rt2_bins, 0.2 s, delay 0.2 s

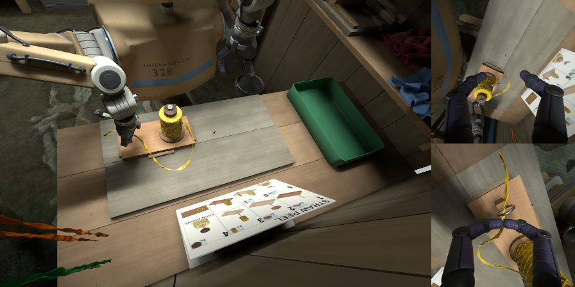R 248 -256 911, -20 -1 -98, -73 67 14, 0, tips 0 -8 130, 0 7 131. L 309 88 1123, 1 0 -100, 95 31 1, 60, tips 0 39 146, 0 -38 147. Base. Camera 659 -266 1558, -33 36 -87, 51 85 16

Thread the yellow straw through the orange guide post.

0 128 128 128 128 128 128 227 128 123 129 128 134 129 128 128 128 128 128 128 133 128 128 128 128 128 128 128 128 128
